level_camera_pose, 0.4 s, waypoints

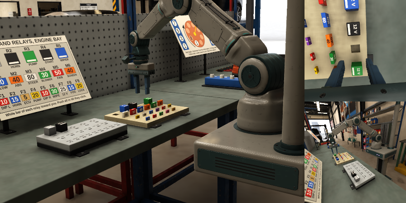R -54 309 1599, 1 100 -1, -79 1 61, 43. Base. Camera 1247, -1 22 98, 100 4 0
R487577650501600499421501561043 B500500500

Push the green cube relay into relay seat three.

R491582657501600500421501561043
